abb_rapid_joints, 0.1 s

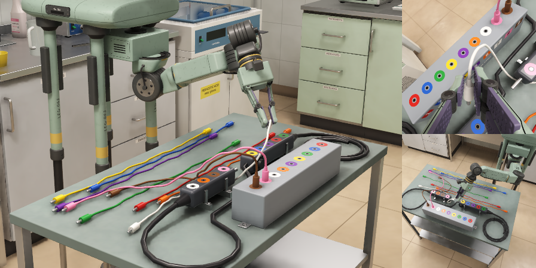R joints -15 111 74 72 95 79 -14, 873 -297 1026, 54 -28 -79, -67 -71 -21, 14. Torso joints 531. Base. Camera 1705 -1760 1576, -55 77 -33, 81 59 1
MoveAbsJ [-15.0,110.6,74.1,72.1,95.4,79.1,-13.6], vmax, fine, tool0;
g_MoveTo 14.2;
Set_torso [530.7];
Set_base [0.0,0.0,0.0];

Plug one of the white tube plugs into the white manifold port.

MoveAbsJ [-11.9,110.4,77.3,72.7,103.4,72.6,-24.4], vmax, fine, tool0;
g_MoveTo 0.2;
Set_base [-0.1,-0.2,0.0];
